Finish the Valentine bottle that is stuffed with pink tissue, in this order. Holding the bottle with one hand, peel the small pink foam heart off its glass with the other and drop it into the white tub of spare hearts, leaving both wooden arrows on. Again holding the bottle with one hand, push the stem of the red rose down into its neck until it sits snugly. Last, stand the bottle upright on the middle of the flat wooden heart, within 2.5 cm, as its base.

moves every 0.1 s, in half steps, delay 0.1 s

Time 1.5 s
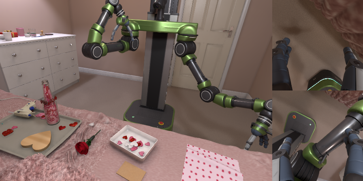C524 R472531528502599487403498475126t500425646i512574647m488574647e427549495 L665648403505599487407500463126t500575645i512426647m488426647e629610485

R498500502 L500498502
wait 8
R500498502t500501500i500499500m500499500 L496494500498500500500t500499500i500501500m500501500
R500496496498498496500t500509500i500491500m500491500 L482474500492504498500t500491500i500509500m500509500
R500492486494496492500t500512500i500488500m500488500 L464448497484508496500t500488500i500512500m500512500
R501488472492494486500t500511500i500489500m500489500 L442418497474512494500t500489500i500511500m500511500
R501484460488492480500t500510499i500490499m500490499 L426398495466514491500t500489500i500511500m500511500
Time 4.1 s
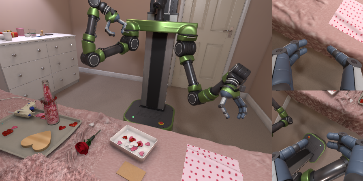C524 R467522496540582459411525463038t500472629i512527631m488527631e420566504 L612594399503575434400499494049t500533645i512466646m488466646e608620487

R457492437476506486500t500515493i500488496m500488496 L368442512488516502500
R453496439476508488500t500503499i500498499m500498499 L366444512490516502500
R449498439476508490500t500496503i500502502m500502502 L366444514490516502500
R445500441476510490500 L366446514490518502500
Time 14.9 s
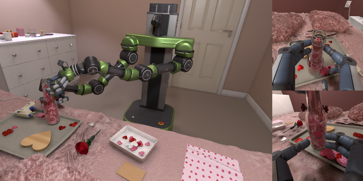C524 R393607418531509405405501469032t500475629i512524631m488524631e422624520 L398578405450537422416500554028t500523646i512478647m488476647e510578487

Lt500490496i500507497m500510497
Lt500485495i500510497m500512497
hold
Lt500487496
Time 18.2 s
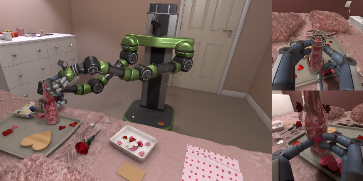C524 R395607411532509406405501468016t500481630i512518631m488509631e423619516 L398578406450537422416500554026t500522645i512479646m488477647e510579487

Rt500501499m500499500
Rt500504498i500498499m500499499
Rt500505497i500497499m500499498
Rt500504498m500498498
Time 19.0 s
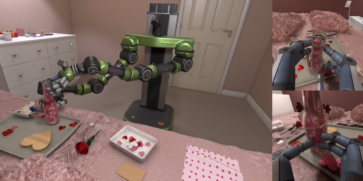C524 R395607411532509406405501468012t500484628i512516630m488508631e423619516 L398578405450537422416500554026t500522645i512479646m488477647e510578487

hold
Ri500499500
Rt500502500
hold
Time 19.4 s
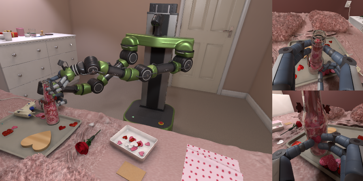C524 R395607411532509406405501468010t500485628i512515630m488507630e423619515 L398578406450537422416500554026t500522645i512479646m488477647e510579487

Ri500499500
Rt500502499m500498500
Ri500498500
hold
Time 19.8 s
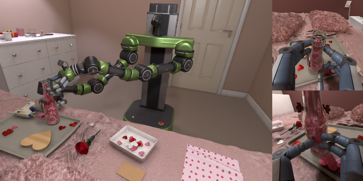C524 R395607411532509406405501468009t500485629i512515630m488507630e423619516 L398578405450537422416500554026t500522645i512479646m488477647e510578487

Rt500503499m500497499
Ri500498499
Rt500504498m500496498
Rt500503499m500497499
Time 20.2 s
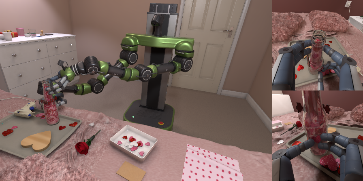C524 R395607411532509406405501468009t500485629i512515630m488507630e423619516 L398578405450537422416500554026t500522645i512479646m488477647e510578487

hold
hold
R502498502
R502498504
R500498506
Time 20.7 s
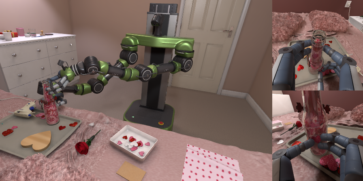C524 R395607411532509406405501468009t500485629i512514630m488506631e423619516 L398578405450537422416500554026t500522645i512479646m488477647e510578487

hold
R500496506
R500496506
R500496508
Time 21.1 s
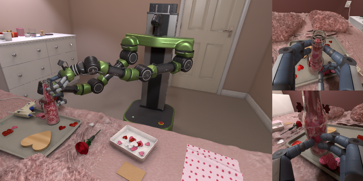C524 R394607412532509406405501468009t500485629i512514630m488506631e422620516 L398578406450537422416500554026t500522645i512479646m488477647e510579487

R500498510498502500500
R498496516498504500500
R494496524500508500500
R491492532500510502500
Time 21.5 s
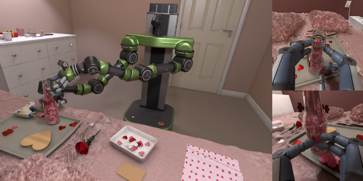C524 R394607413530508405405501470009t500485629i512514630m488506631e423622518 L398578406450537422416500554026t500522645i512479646m488477647e510579487

R493496528
hold
R500498506
hold
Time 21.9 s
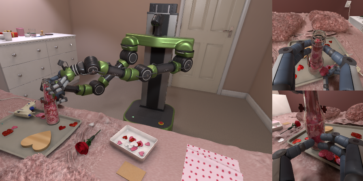C524 R392607417526509404404500473009t500485629i512514630m488506631e424625520 L398578406450537422416500554026t500522645i512479646m488477647e510579487

hold
Lt500489496i500510496m500512496
hold
Lt500490497i500508497m500510497
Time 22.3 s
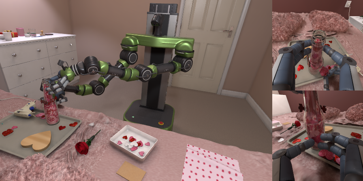C524 R392607417527509404404500473009t500485629i512514630m488506631e423625520 L398578406450537422416500554026t500522645i512479646m488477647e510579487

Lt500495499i500503499m500504499
Lt500499500i500499501m500499501
Lt500501500i500498501m500498501
Lt500503500i500497500m500497500
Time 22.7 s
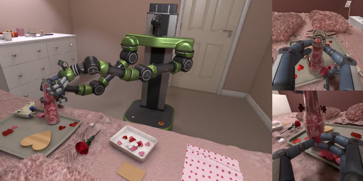C524 R392607417527509404404500473009t500485629i512514630m488506631e423625520 L398578406450537422416500554028t500523645i512478647m488476647e510579487

Lt500504500i500496500m500496500
Lt500511500i500489500m500490500
Lt500511500i500489500m500491500
hold
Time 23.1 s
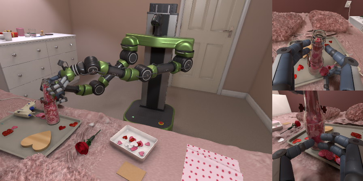C524 R392607417527509404404500473009t500485629i512514630m488506631e423625520 L398578406450537422416500554042t500530646i512471647m488470647e510579487

hold
hold
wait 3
R502496502 L504496504
R496488522 L514490518
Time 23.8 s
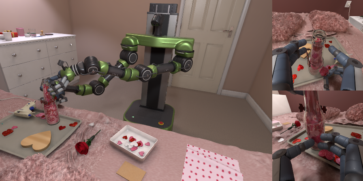C524 R392607417527509404404500473009t500485629i512514630m488506631e423625520 L398578406450537422416500554053t500536645i512465647m488465647e510579487

R493478546 L525482536
R523470556 L543472551
R569466549 L559462555502500500500
R615466532500500500500 L579458531504498498500
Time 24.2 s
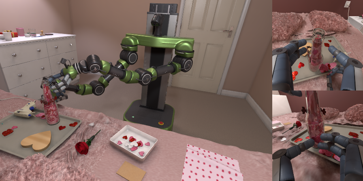C524 R393604424526509404404500474009t500485629i512514630m488506631e425630524 L402575411449537422416500554053t500536645i512465647m488465647e511591489

R638468516502500500500 L598456498506498496500
R644472501506500500500 L611456464508498494500
R644478485510500502500 L615456446510498492500
R643484467516502502500 L613458438512498492500
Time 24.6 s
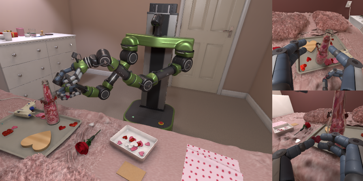C524 R415599426526511404403500474009t500485629i512514630m488506631e437640525 L417568411451541423416499554053t500536645i512465647m488465647e516597484

R637490452522504504500 L613458436512498492500
R631494438528504505500 L613458434510498494500
R627498428532504507500 L613456434510498494500
R623500422532504507500 L613458434510498492500
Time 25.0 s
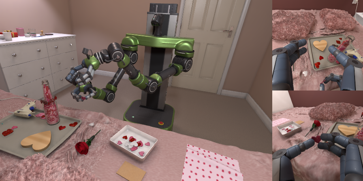C524 R437598418523524406403501476009t500485629i512514630m488506631e446641518 L436562400453548426415499553053t500536645i512465647m488465647e523594475

R623502420534506507500 L613458436510498492500
R623502420534506507500 L615458436510498492500
R624502418534506507500 L613460436512498494500
R624502418534506509500 L613458434512500494500
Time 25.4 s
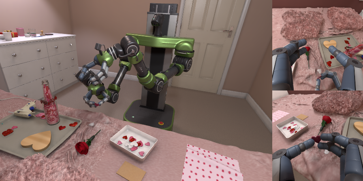C524 R457599405519543412402502480009t500485629i512514630m488506631e456634505 L455555390456554428415500552053t500536645i512465647m488465647e532587465

R624502418534506509500 L613458434512500494500
R621504420534506509500 L613458436510500492500
R615508422532506507500 L611458438510498492500
R605520428526504504500 L597464446508498494500
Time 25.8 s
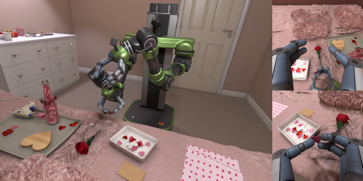C524 R478601391514560422401501483009t500485629i512514630m488506631e468623493 L474549379458560432415499552053t500536645i512465647m488465647e542577457

R593532436518504504500 L579470455506498496500
R579544443512502502500 L550482473
R567552449 L526490488502500498500
R555554455 L508496498
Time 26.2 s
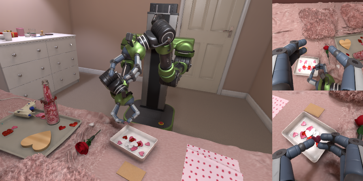C524 R493606380511569429401500485009t500485629i512514630m488506631e476617488 L486544372460564434414499551053t500536645i512465647m488465647e549571454

R545552463
R530536475
hold
hold
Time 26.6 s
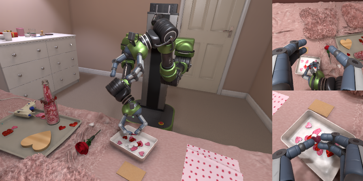C524 R500615374511570429401500485009t500485629i512514630m488506631e480616488 L487544371460564434414500551053t500536645i512465647m488465647e549570454

hold
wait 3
R498498500 L498498502
L496498502
hold
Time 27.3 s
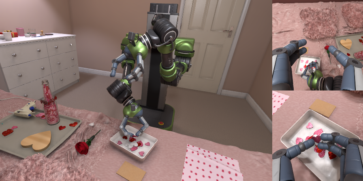C524 R501615374511569429401500485009t500485629i512514630m488506631e480616488 L486544371460564434414500551053t500536645i512465647m488465647e549570454

R498498502
hold
hold
hold
Ri500499500m500498499
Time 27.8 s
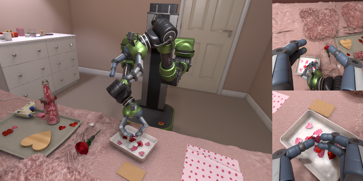C524 R500615374511569429401500485009t500485629i512514630m488506631e480616488 L486544371460564434414500551053t500536645i512465647m488465647e549570454

Rt500499499i500503500m500505499
Rt500493500i500507501m500513500
Rt500490501i500509501m500516500
Rm500514501
hold
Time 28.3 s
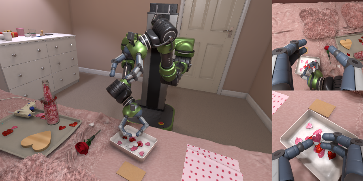C524 R500615374511569429401500485025t500478629i512521631m488518630e480616488 L486544371460564434414500551053t500536645i512465647m488465647e549570454

Rt500498500
hold
hold
hold
R492476514t500494500i500507500m500506500 Lt500498500i500501500m500501500
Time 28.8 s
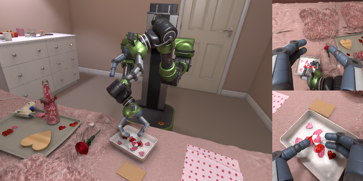C524 R500615374511569429401500485032t500475630i512524631m488524631e480616488 L486544371460564434414500551053t500536645i512465647m488465647e549570454

R480454526t500485509i500515509m500515509 Lt500496499i500503499m500504499
R463428541t500482515i500520515m500520515 Lt500497500i500504500
R451422553498500500500t500480513i500517512m500517512 Lt500497500i500503500
R433430565494502500500i500510506m500511506 Lt500492499i500506499m500506499
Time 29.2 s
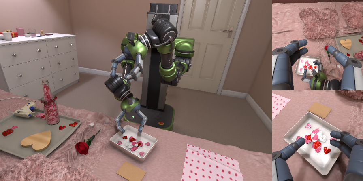C524 R495606379511569428401500485071t500456643i512543644m488543644e477616488 L486544371460564434414500551047t500533645i512468646m488469646e549570454

R415448574490504500500t500492503i500508503m500508503 L500502502t500499500i500501500m500501500
R400468582488504500500i500505502m500505502 L494516508t500494499i500505499m500505499
R392482586486504498500 L486536514t500502501i500499501m500499501
R388490588484504498500 L478562524t500502501
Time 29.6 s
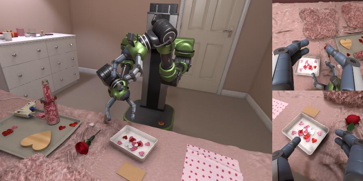C524 R480598392509564424401500488086t500448646i512551647m488551647e468623493 L485547372460564434414500551038t500528645i512472646m488472646e548573454

R386492588484504498500 L469582529
R386492588484504500500 L465594533
R388492588484504500500 L463598533
R388492588484504500500 L463600533
